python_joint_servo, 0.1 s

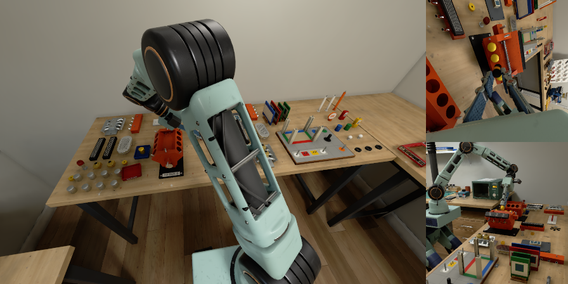R joints -33 33 -2 90 -36 85 43, 484 84 952, -1 -70 -71, 0 -71 70, 22. Torso joints 254. Base. Camera 0 123 1392, 70 -11 -71, -15 -99 0
arm.servo_j([-0.577, 0.570, -0.036, 1.577, -0.623, 1.488, 0.756])
arm.gripper.move(0.022)
torso.move(0.254)
base.move(0.000, 0.000, 0.000)

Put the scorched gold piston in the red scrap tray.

arm.servo_j([-0.611, 0.573, -0.011, 1.464, -0.574, 1.581, 0.736])
arm.gripper.move(0.013)
